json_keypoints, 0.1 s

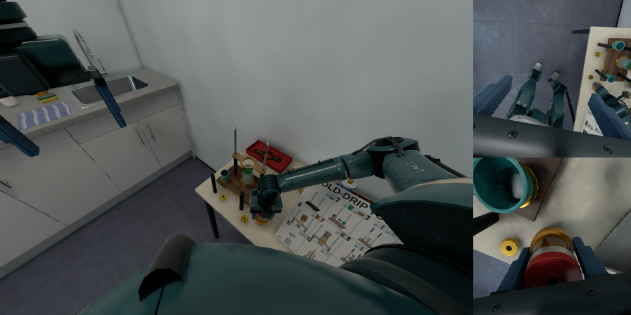R 343 -213 47, 0 1 -100, -32 -95 -1, 58. L 389 152 514, 0 0 -100, 33 -94 0, 110. Base. Head -18 45. Camera 107 -26 666, 67 -22 -71, -32 -95 0
{"right": {"points": [343.2, -214.0, 167.1, 355.5, -176.0, 47.3, 330.7, -250.3, 46.8]}, "left": {"points": [388.5, 152.6, 633.5, 410.6, 91.0, 513.8, 367.2, 213.5, 513.3]}, "base": [0.0, 0.0, 0.000], "head": [-0.321, 0.784]}

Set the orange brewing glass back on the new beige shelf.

{"right": {"points": [344.0, -214.2, 198.1, 355.6, -178.7, 78.3, 332.4, -248.2, 77.8]}, "left": {"points": [388.2, 152.6, 633.7, 410.3, 91.0, 513.9, 366.9, 213.6, 513.4]}, "base": [-0.1, 0.0, 0.000], "head": [-0.322, 0.783]}
